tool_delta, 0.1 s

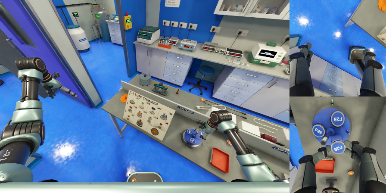R 412 698 268, 0 100 0, 41 0 91, 31, tips 0 -25 145, 12 23 147, -12 24 146. L -534 472 430, -3 100 9, 100 3 0, 126, tips 0 75 145, 12 -74 147, -12 -74 147. Base. Head 0 48. Camera 808, 0 75 67, 100 0 0

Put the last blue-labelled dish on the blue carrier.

R501499525500500500485t500509498i500493498m500494498 L500500500m500500500 B500500500 E501500
